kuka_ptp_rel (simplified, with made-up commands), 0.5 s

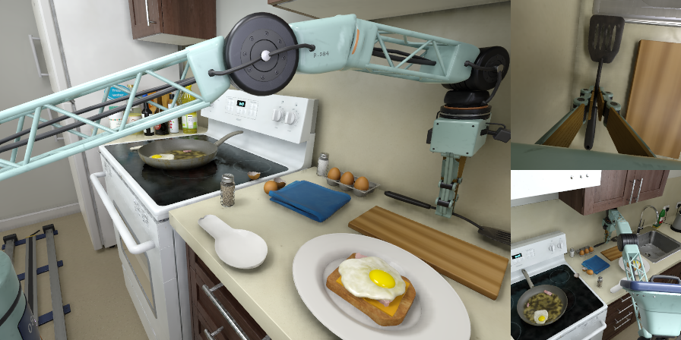R joints 29 64 31 -1 76 63, 1014 -551 959, 12 -9 -99, -99 2 -12, 7. Torso joints 16. Base. Camera 251 -646 1259, 62 70 -35, 75 -65 4

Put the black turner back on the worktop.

PTP_REL {A1 -0.22, A2 1.21, A3 -0.77, A4 -0.18, A5 -0.60, A6 0.34}
GRIP(31.7)
